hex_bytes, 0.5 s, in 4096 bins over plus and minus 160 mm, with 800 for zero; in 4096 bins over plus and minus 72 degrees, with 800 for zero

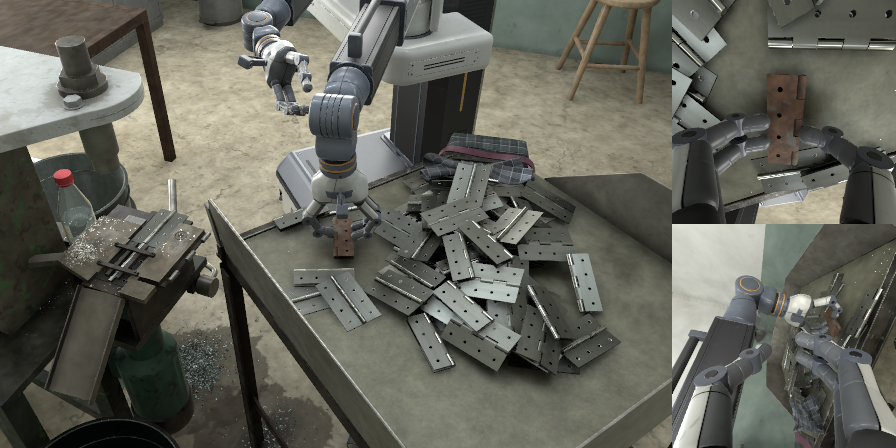R -61 547 995, 41 11 -91, -32 95 -3, 26, tips 0 -22 145, 12 21 146, -12 21 147. L 12 717 806, 6 100 2, -100 6 0, 28, tips 0 24 130, 12 -21 130, -12 -21 130. Camera 731, 0 65 76, 100 0 0

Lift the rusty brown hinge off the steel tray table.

8038088008007FC74DCBA8008008008008008008008008007FD7F27477FA80280EE4B800800800800800800800800800
